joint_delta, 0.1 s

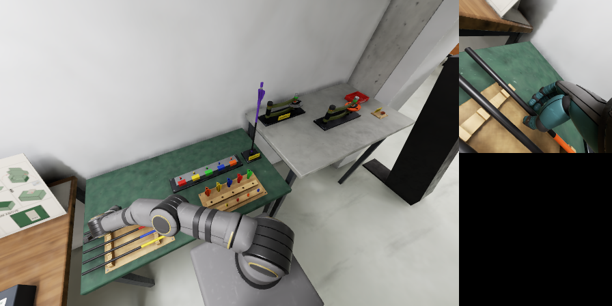R joints -43 89 31 39 98 -50 -88, 482 449 27, 0 0 -100, 100 1 0, 20, tips 12 23 104, 20 56 105, 5 55 105. Torso joints 589. Base. Camera 10 127 826, 59 -28 -76, -43 -90 0

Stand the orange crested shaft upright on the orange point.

R500500500501500500501494t501506500i498496500m498496500
